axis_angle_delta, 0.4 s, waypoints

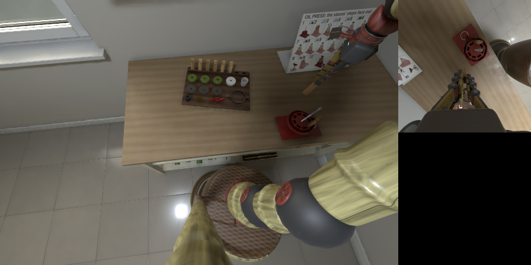R 544 -173 289, 1 1 -100, -98 22 0, 6. Base. Camera 30 203 779, 35 8 -93, 23 -97 0

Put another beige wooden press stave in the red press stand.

position: -3.1 -4.5 2.0; rotation: -0.01 0.01 -1.00 29.3; gripper: 0.0
base: 0.0 0.0 0.0
